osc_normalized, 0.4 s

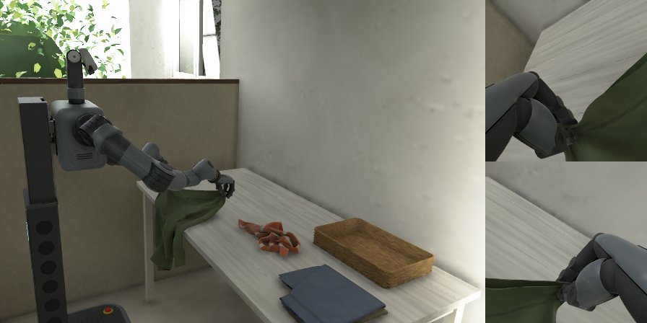R 656 -148 903, 21 22 -95, 97 9 23, 0, tips 15 39 124, 24 51 125, 6 53 125, -13 47 121. L 480 126 886, 3 0 -100, -88 -48 -2, 0, tips 15 -33 122, 24 -48 124, 6 -48 125, -13 -47 121. Base. Camera -187 -1690 1548, 50 82 -27, 86 -51 4

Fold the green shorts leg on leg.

[-0.325, -0.018, 0.166, -0.013, 0.068, -0.007, 0.99, 0.000, 0.000, 0.000, 0.000, 0.000, 0.000, 0.000, 0.000, 0.000, 0.000, 0.000, 0.000, -0.043, 0.142, 0.201, 0.013, -0.026, -0.262, 1.00, 0.000, 0.000, 0.000, 0.000, 0.000, 0.000, 0.000, 0.000, 0.000, 0.000, 0.000, 0.000, 0.000, 0.000, 0.000]
